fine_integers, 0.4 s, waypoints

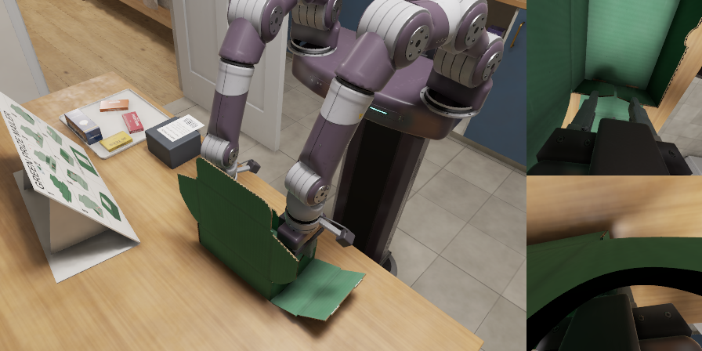R 476 -111 843, -1 0 -100, -1 -100 0, 13. L 482 113 898, 1 0 -100, -100 1 -1, 56. Base. Camera 930 385 1617, -56 -47 -68, -66 75 3
47568,-11090,84315,31403,-201,-88,1295,48161,11325,89834,-22031,22327,-68,5649,0,0,0

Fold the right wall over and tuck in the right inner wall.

47543,-11023,83148,31418,-199,-102,838,47786,11464,88889,-22061,22379,96,5562,3,9,0
